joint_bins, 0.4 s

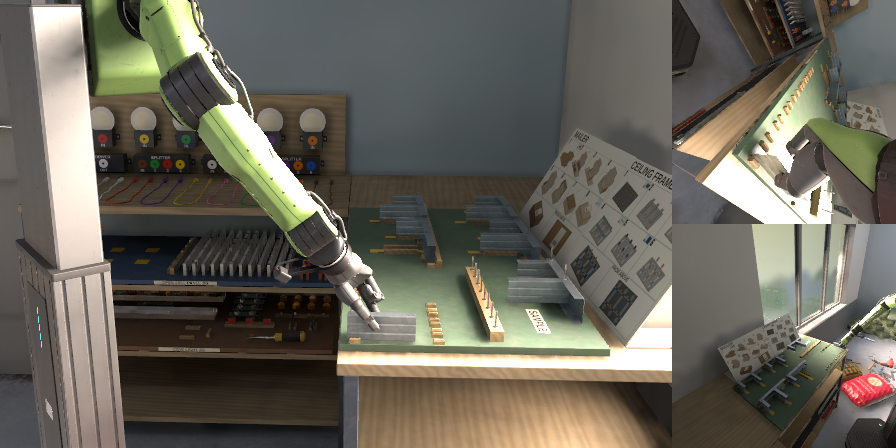R joints -50 64 87 3 5, 260 -538 50, 28 -52 -81, 70 69 -20, 0, tips 15 38 124, 23 50 125, 6 50 125, -10 40 59. Torso joints 889. Base. Camera -503 -1464 579, 57 77 -28, 81 -59 0

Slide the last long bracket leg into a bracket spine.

113 153 151 94 146 0 128 128 128 128 127 128 128 128 128 128 129 127 128 128 128 128
